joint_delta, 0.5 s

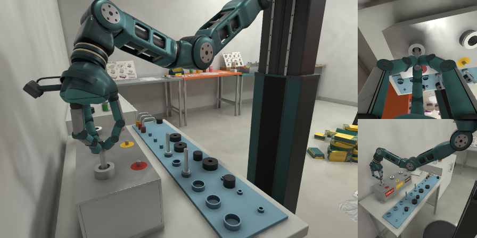R joints -16 52 60 20 -79 149, 649 196 203, -1 -3 -100, -66 -75 3, 5, tips 0 -10 151, 9 5 152, -11 6 152. Torso joints 698. Base. Camera 661 612 376, -40 -86 -31, -90 43 -4

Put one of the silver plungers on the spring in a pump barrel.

R500500500500500500505t500497500i502502501m498502501
